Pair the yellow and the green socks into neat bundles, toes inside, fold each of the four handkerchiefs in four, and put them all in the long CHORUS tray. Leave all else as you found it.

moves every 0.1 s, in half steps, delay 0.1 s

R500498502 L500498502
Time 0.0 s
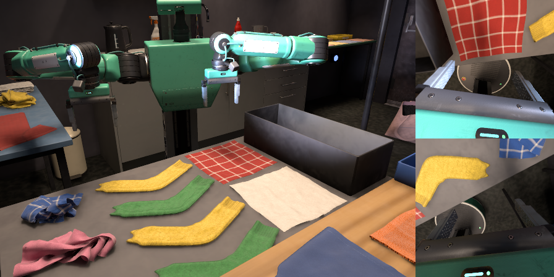C523 R410581472500600499404499473110e334541523 L510581525500600501404500473110e598536550

B503496504
B511485512
B520473521
B525467526
B522470524
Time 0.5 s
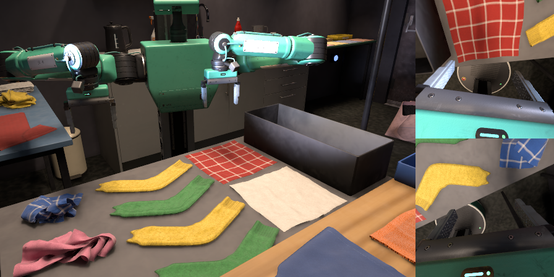C523 R411580463500600499405499469110e333541514 L509581520500600500405500469110e596536549

B514480515
R504490511 L504496511
B500500501
B500500501
B501498502
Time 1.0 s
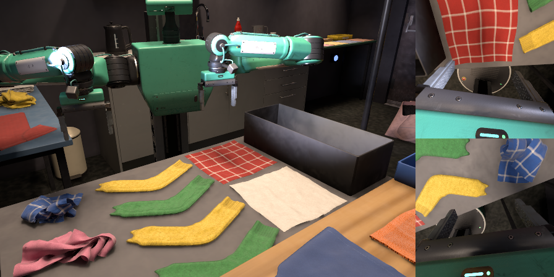C523 R412580455500600499406499465110e332541499 L507581515500600500406500465110e593536547

B503497502
B503496503
B504495504
B504495505
B504494505
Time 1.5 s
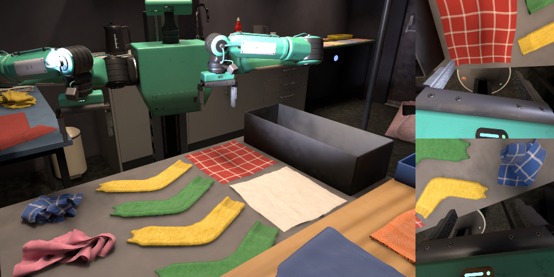C523 R412581451500600499407500464110e332541496 L507581513500600501407501464110e592536547

B504493505
B505493505
B506493506
B506492506
B506491507
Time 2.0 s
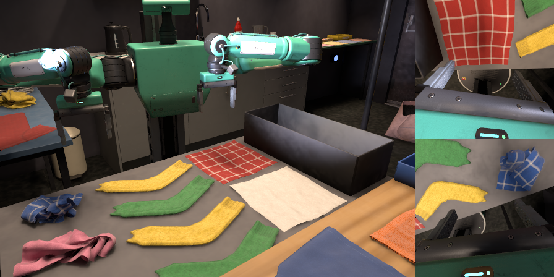C523 R413581447500600499407500463110e332541491 L506581510500600501407501462110e591536546

B506491507
B506491507
B506491507
B507491507
B507491507
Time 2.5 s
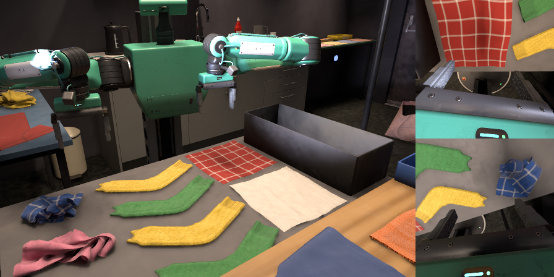C523 R413581441500600499408500460110e331541483 L505581507500600501408501460110e589536545

B507491507
B506491508
B506491508
B506491507
B506492506
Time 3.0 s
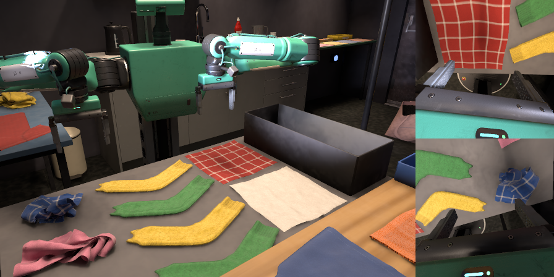C523 R415581435500600499409500458110e332541473 L505581503500600501410501457110e588536543

B506492506
B505493506
B505493506
B505494505
B505494505
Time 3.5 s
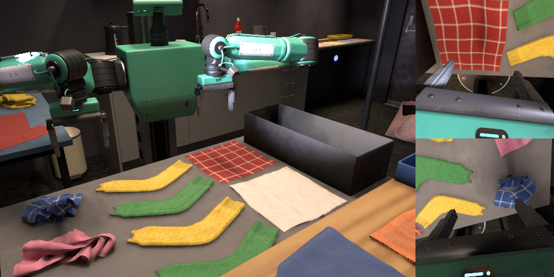C523 R416581430500600499410500456110e332541467 L504581500500600501411501455110e586536542

B504495504
B503495504
B502496503
B502497502
B502498501
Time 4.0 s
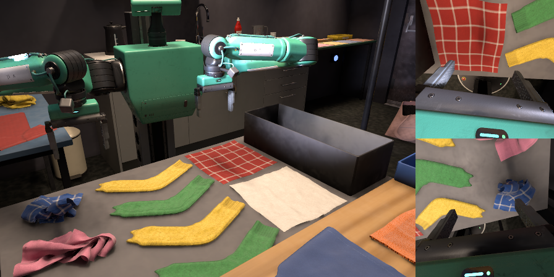C523 R416581427500600499411500455110e332541463 L504581499500600501411501454110e586536541

hold
hold
hold
hold
hold
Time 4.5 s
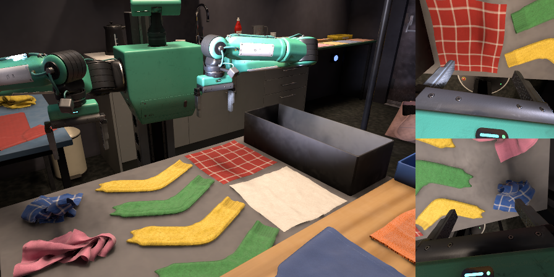C523 R416581427500600499411500455110e332541463 L504581498500600501411501454110e586536541

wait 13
R513502492500502500460 L507504484500498500460
R525508479498504500460 L514510463498494500460
R539516467498506500460 L520518440498492498460
R548520459498508498460 L524522427498490498465
R551522456498508498475 L525524421498490498500
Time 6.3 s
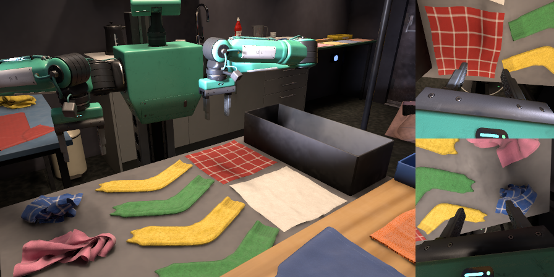C523 R421583423500600499410499457069e336540459 L506584491501600500413501451056e585538539

R551522456498508498500 L526524418498490498500
R551520456498508500500e556494470 L526524418498488498500
R551522454496508501500e558492471 L526524418496488499500
R551522454496508499500 L526524420496488499500
R553522454498508498500 L526524420496488499500e474512468
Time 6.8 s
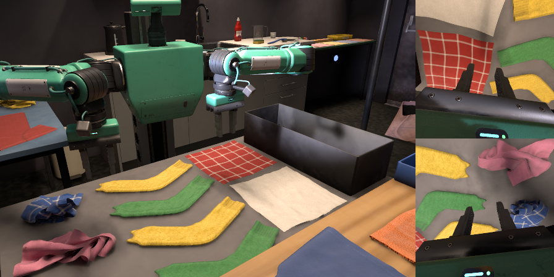C523 R434589410500600498407499464044e350539451 L513590469502600499418501443040e580542532

R551522456498510498500 L526524418495486497500e472508468
R550526452496510499500 L526526416495486497500e470510467
R493502493500500498500 L482492525502506502500
L472480560
R493504495
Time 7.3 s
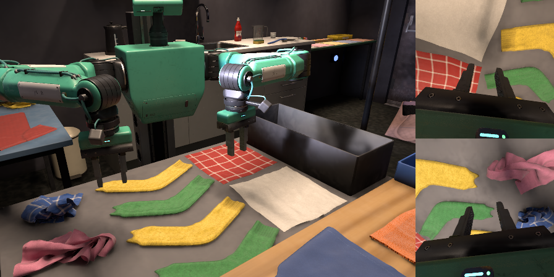C523 R441591406500600497406499466044e356540449 L518595456502600498423501437040e576544527

hold
hold
R496502499e502510498
Re503534493
Re505552491
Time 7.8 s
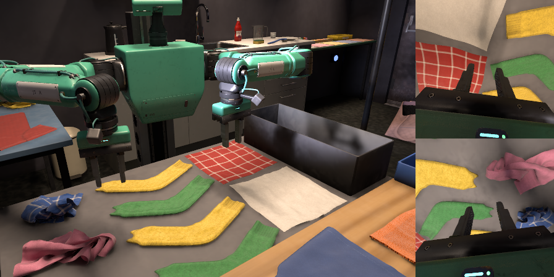C523 R440590406500600496406499466044e356540449 L516593461502600498421500439040e577544529

R497500496
hold
hold
hold
hold
B500501500
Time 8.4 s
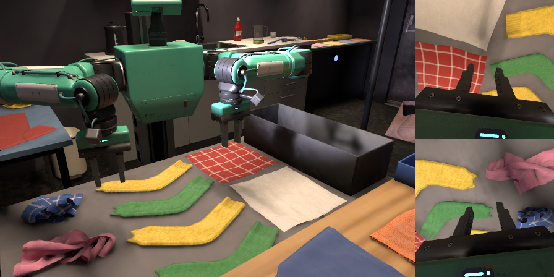C523 R440590406501600497406499466044e356541448 L516593461502600498421501439040e577544529

B500509500
B501520500
B501526500
B500522499
B502513500
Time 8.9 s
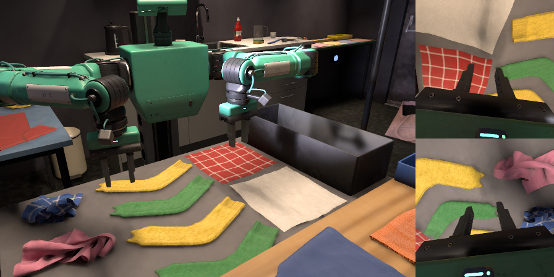C523 R448591409500600497406499466044e364541452 L524594464502600499421501439040e585544533

B509512500
B518519500
B523525499
B520523500
B511512501
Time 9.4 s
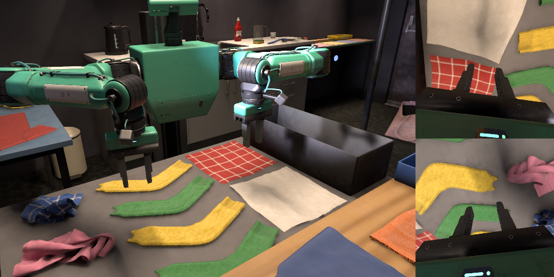C523 R458591406501600497406499466044e373541450 L534594461502600499421501439040e594544530

hold
hold
hold
hold
hold
